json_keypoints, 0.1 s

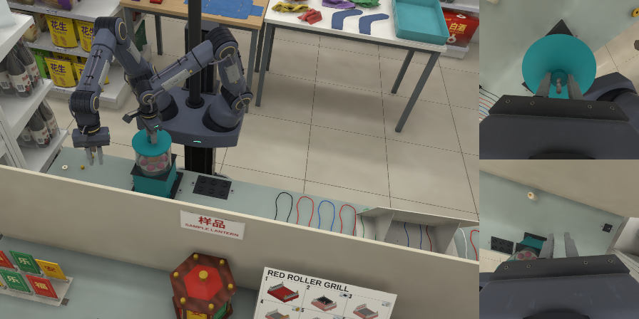R 561 -201 383, 19 7 -98, 34 -94 0, 20. L 334 -85 304, 0 0 -100, -72 -69 0, 31. Base. Camera 1426 352 1457, -68 -5 -74, -16 98 8
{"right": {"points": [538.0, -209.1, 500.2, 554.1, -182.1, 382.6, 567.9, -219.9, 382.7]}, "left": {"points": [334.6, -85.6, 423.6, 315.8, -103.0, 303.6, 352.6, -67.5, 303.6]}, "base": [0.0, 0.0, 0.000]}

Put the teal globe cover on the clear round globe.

{"right": {"points": [538.2, -209.1, 500.1, 554.3, -182.2, 382.6, 568.1, -220.0, 382.7]}, "left": {"points": [334.9, -85.5, 423.1, 310.0, -108.8, 303.1, 359.0, -61.4, 303.1]}}
